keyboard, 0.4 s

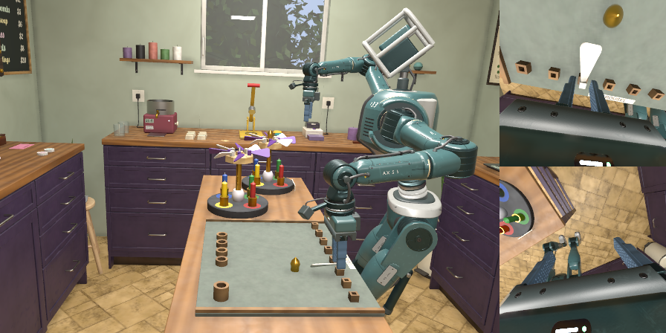R 270 228 1863, 0 100 0, 24 0 97, 110. L 229 443 900, 9 100 1, -5 0 100, 26. Base. Camera 1368, 1 24 97, 100 -4 0

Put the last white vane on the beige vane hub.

L> f5 x26
